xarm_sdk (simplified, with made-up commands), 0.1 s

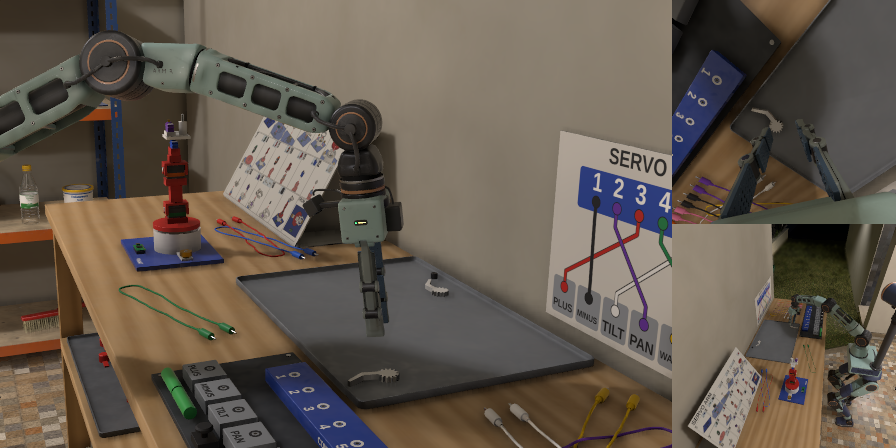R 631 -346 93, 11 -7 -99, 56 83 0, 43. Base. Camera 91 -1402 540, 39 88 -25, 91 -40 1
arm.set_servo_cartesian([630.6, -345.7, 92.8, -179.9, 7.5, 145.9])
arm.set_gripper_position(264)
base.move(0.0, 0.0, 0.0)

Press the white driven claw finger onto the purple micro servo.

arm.set_servo_cartesian([636.5, -370.4, 72.6, -179.5, 8.5, 143.7])
